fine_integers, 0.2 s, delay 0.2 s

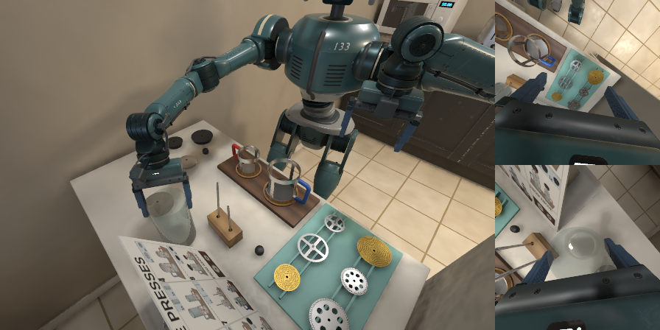R 690 -134 955, 23 25 -94, 74 -68 0, 97. L 348 228 1108, 0 0 -100, -10 99 0, 110. Base. Camera 862 226 1424, -61 -40 -68, -55 83 0
68951,-13380,95483,-27106,-11904,-4805,9704,34842,22785,110824,1586,-31369,65,11000,0,0,0

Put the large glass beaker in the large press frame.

68956,-13399,97130,-27096,-11900,-4793,9100,34844,22778,110825,1585,-31369,66,11000,5,-9,2
